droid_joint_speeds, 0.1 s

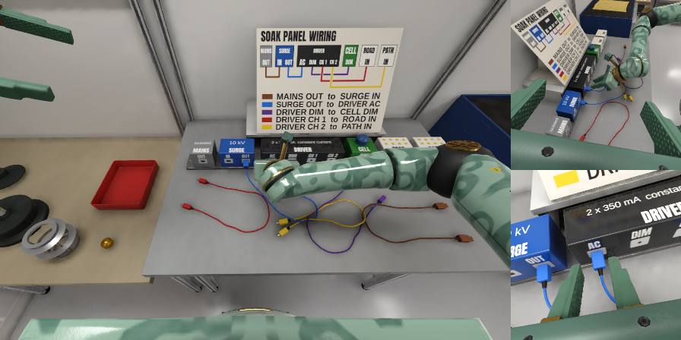R joints 74 21 -102 106 44 -100 -49, 517 -54 94, 77 -2 -63, -2 -100 0, 30. L joints 47 72 -12 106 -73 90 -84, 422 287 432, 23 -89 -39, -96 -16 -22, 110. Torso joints 394. Base. Head 0 52. Camera 123 0 564, 62 0 -79, 0 -100 0

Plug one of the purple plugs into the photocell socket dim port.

[0.05, 0.06, 0.20, 0.46, 0.42, -0.61, 0.22, 0.73, 0.01, -0.01, -0.01, -0.01, -0.01, 0.01, 0.00, 0.00, 0.000, 0.000, 0.000, 0.00, 0.00, 0.00]
